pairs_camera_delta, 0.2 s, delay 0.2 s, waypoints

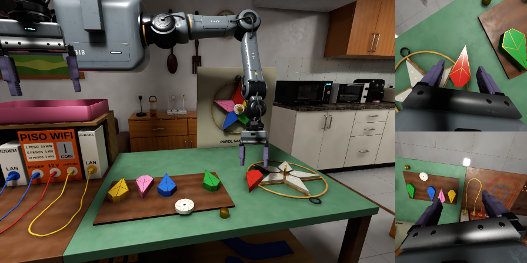R -317 -92 397, 6 97 25, -88 17 -45, 94. L 213 121 711, -6 99 -13, -88 1 47, 76. Base. Camera 396, 0 -96 -27

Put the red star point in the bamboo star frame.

R: position x=+0 y=+0 z=+0 | L: position x=+0 y=+40 z=+12 grip=-4 | base forward=+0 left=+0 turn_left=+0.0
